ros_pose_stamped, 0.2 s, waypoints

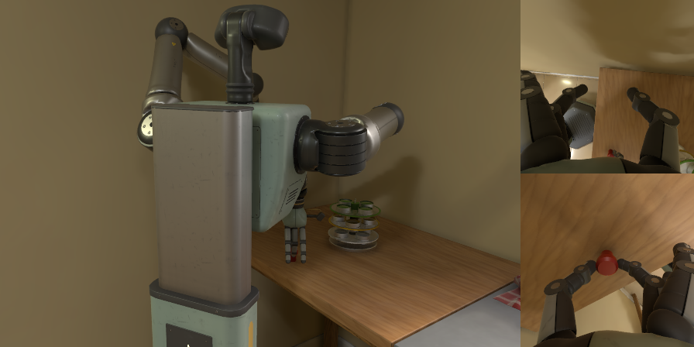R 388 -18 39, -1 0 -100, -90 -44 0, 29, tips 0 -25 145, 23 94 136, 0 22 146, -23 93 137. L 498 278 299, 24 44 -87, 87 -49 0, 59, tips 0 40 145, 23 -101 131, 0 -38 147, -23 -102 129. Base. Camera -836 -468 582, 88 41 -22, 42 -91 1
right_pose: {position: {x: 0.3883, y: -0.0184, z: 0.0390}, orientation: {x: 0.847, y: -0.531, z: -0.003, w: 0.000}}
right_gripper: {position: 0.0286}
right_thumb: {thumb_x: 0.0000, thumb_y: -0.0247, thumb_z: 0.1445}
right_index: {index_x: 0.0230, index_y: 0.0939, index_z: 0.1358}
right_middle: {middle_x: 0.0000, middle_y: 0.0216, middle_z: 0.1461}
right_ring: {ring_x: -0.0230, ring_y: 0.0932, ring_z: 0.1371}
left_pose: {position: {x: 0.4976, y: 0.2777, z: 0.2992}, orientation: {x: -0.833, y: -0.490, z: -0.221, w: 0.132}}
left_gripper: {position: 0.0594}
left_thumb: {thumb_x: 0.0000, thumb_y: 0.0396, thumb_z: 0.1448}
left_index: {index_x: 0.0230, index_y: -0.1006, index_z: 0.1310}
left_middle: {middle_x: 0.0000, middle_y: -0.0375, middle_z: 0.1468}
left_ring: {ring_x: -0.0230, ring_y: -0.1025, ring_z: 0.1290}
base: {forward: 0.0000, left: 0.0000, turn_left: 0.000}

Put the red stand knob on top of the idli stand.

right_gripper: {position: 0.0137}
right_thumb: {thumb_x: 0.0000, thumb_y: -0.0153, thumb_z: 0.1416}
right_index: {index_x: 0.0230, index_y: 0.0869, index_z: 0.1398}
right_middle: {middle_x: 0.0000, middle_y: 0.0084, middle_z: 0.1419}
right_ring: {ring_x: -0.0230, ring_y: 0.0899, ring_z: 0.1398}
left_pose: {position: {x: 0.4975, y: 0.2775, z: 0.2992}, orientation: {x: -0.833, y: -0.490, z: -0.221, w: 0.132}}
left_gripper: {position: 0.0597}
left_thumb: {thumb_x: 0.0000, thumb_y: 0.0396, thumb_z: 0.1456}
left_index: {index_x: 0.0230, index_y: -0.1036, index_z: 0.1280}
left_middle: {middle_x: 0.0000, middle_y: -0.0379, middle_z: 0.1468}
left_ring: {ring_x: -0.0230, ring_y: -0.1021, ring_z: 0.1294}
base: {forward: 0.0000, left: -0.0001, turn_left: 0.000}
